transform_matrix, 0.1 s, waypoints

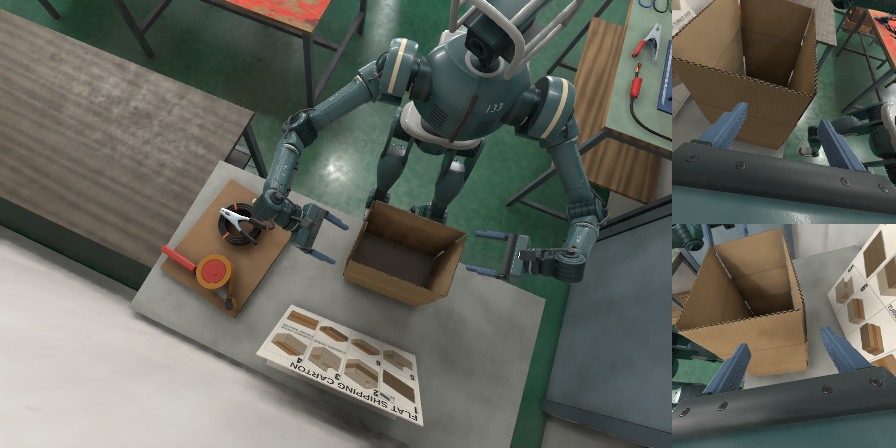R 563 -237 269, 7 84 -53, 100 -8 0, 89. L 475 122 265, -7 -84 -54, -100 8 1, 89. Base. Camera 803 -198 1162, -31 -6 -95, -28 96 3
right matrix: 0.038 0.997 0.067 0.563 0.532 -0.077 0.844 -0.237 0.846 0.004 -0.533 0.269; gripper: 0.089
left matrix: -0.037 -0.997 -0.072 0.475 -0.537 0.081 -0.840 0.122 0.843 0.008 -0.538 0.265; gripper: 0.089
base: 0.000 0.000 0.000

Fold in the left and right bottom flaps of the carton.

right matrix: 0.033 0.998 0.062 0.564 0.537 -0.070 0.841 -0.227 0.843 0.005 -0.538 0.268; gripper: 0.092
left matrix: -0.030 -0.997 -0.067 0.475 -0.535 0.072 -0.841 0.116 0.844 0.010 -0.536 0.267; gripper: 0.092
